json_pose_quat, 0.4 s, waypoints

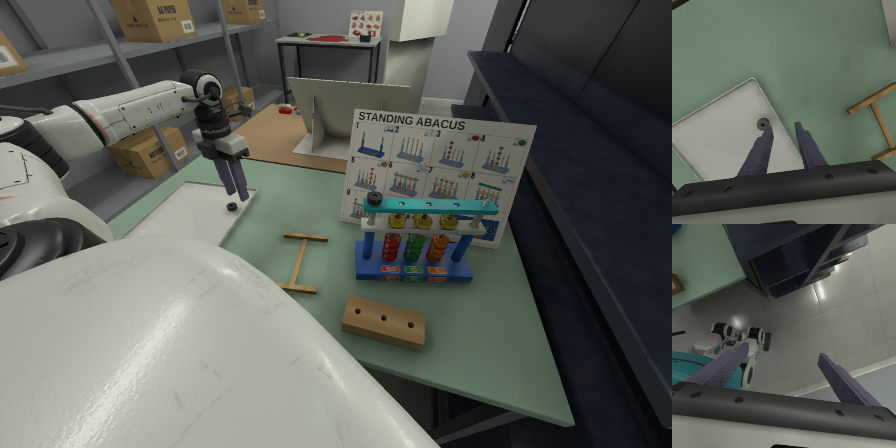R 251 -340 287, 0 0 -100, 0 -100 0, 128. L 311 636 85, -1 -1 -100, 25 -97 1, 40. Base. Head 46 44. Camera 127 59 490, 50 52 -70, 72 -70 0
{"right": {"position": [0.251, -0.340, 0.287], "rotation": [0.001, -1.000, 0.000, 0.000], "gripper": 0.128}, "left": {"position": [0.311, 0.636, 0.085], "rotation": [0.004, 0.992, 0.125, -0.003], "gripper": 0.040}, "base": [0.000, 0.000, 0.000], "head": [0.800, 0.768]}

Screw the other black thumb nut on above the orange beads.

{"left": {"position": [0.295, 0.681, 0.060], "rotation": [-0.001, 0.950, 0.311, 0.001]}}
